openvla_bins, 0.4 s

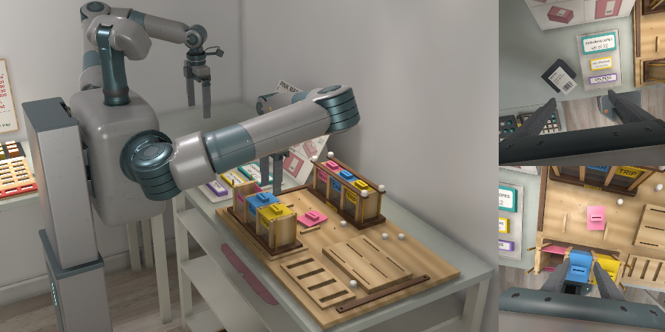R 65 61 1825, 1 90 45, 49 38 -78, 58. L -179 -205 2142, 1 90 44, 46 39 -80, 128. Base. Camera 1040, -1 -89 -45

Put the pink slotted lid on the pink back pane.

186 152 159 127 112 121 116 128 128 128 128 128 128 255 128 128 128
